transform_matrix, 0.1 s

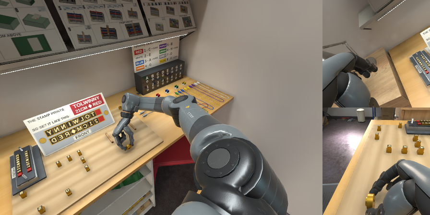R 521 -317 909, -57 10 -82, 34 93 -12, 11, tips 16 27 123, 25 63 125, 6 45 64, -13 42 57. L 569 208 1302, 0 0 -100, -100 0 0, 96, tips 17 13 122, 29 -106 123, 6 -107 125, -18 -107 121. Base. Head -51 38. Camera 105 -67 1494, 50 -62 -61, -78 -63 0
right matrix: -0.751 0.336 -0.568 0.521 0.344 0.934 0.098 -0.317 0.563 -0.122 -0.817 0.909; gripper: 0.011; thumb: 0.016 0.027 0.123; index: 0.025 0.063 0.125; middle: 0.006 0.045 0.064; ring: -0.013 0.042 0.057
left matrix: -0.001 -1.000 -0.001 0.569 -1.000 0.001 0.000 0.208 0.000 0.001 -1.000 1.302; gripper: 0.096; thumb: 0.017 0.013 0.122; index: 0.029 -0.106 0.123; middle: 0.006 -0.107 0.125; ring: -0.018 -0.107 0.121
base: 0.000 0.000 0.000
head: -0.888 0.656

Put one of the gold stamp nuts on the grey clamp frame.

right matrix: -0.834 0.291 -0.469 0.520 0.301 0.952 0.055 -0.317 0.462 -0.095 -0.882 0.916; gripper: 0.000; thumb: 0.019 0.041 0.119; index: 0.024 0.048 0.120; middle: 0.006 0.045 0.063; ring: -0.013 0.043 0.056
head: -0.886 0.656
